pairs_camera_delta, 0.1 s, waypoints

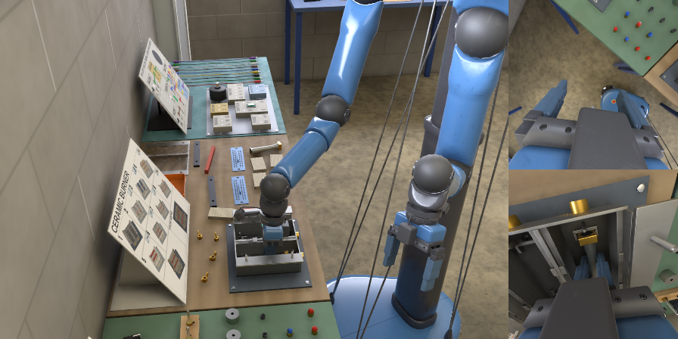R 41 244 1418, -5 88 47, 8 47 -88, 17. L 325 216 1083, -13 94 32, -54 -34 77, 94. Base. Camera 1841, -2 -83 -56

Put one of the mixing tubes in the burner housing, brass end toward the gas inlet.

R: position x=+1 y=+0 z=+1 rotation rx=+0.5 ry=+0.1 rz=+0.0 grip=+7 | L: position x=+0 y=-1 z=+1 | base forward=+0 left=+0 turn_left=+0.0
